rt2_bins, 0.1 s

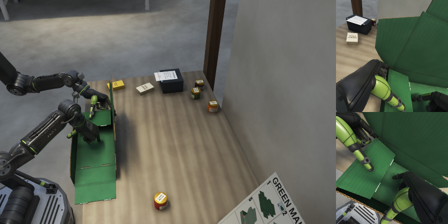R 451 55 37, -43 10 -90, 89 18 -41, 80, tips 11 -20 119, 22 109 123, 5 40 64, -9 37 59, -21 38 54. L 516 178 66, 27 -73 -63, -85 -48 20, 69, tips 15 16 122, 17 -97 126, 6 -40 64, -9 -38 58, -21 -37 55. Base. Camera 824 -827 989, -1 75 -67, 100 2 1

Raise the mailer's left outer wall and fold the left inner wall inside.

0 127 128 129 128 128 128 52 128 128 128 128 128 128 128 128 128 128 128 128 128 128 128 128 128 128 128 128 128 74 127 129 127 128 128 128 128 128 128 128 128 128 128 128 128 128 128 128
